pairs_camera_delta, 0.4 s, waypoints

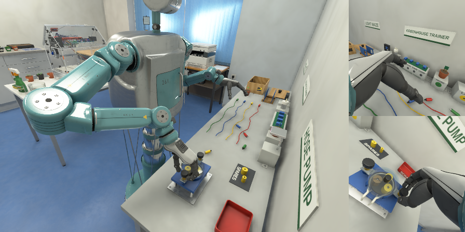R 35 201 587, -4 87 50, 82 31 -47, 31, tips 16 24 124, 24 70 126, 6 70 125. L 388 -125 1002, 31 91 -29, -94 24 -26, 96, tips 15 12 123, 21 -106 124, 4 -106 125. Base. Camera 575, 4 -87 -49

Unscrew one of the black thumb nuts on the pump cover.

R: position x=+1 y=+0 z=+0 rotation rx=-1.7 ry=+27.9 rz=+15.5 grip=-11 thumb thumb_x=+0 thumb_y=+3 thumb_z=+0 index index_x=+0 index_y=-5 index_z=+0 middle middle_x=+0 middle_y=-9 middle_z=+1 | L: position x=+0 y=+0 z=+0 | base forward=+0 left=+0 turn_left=+0.0
